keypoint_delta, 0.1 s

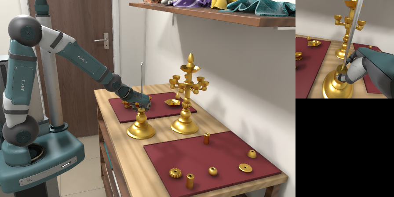R -17 494 1045, 2 87 50, 100 -1 -2, 20, tips 14 23 124, 15 70 126, 6 45 63. Base. Camera 619, 1 39 92, 100 -3 0

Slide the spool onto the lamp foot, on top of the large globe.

R500501500495500500505499500t500496500i500504500m500500500 B500500500
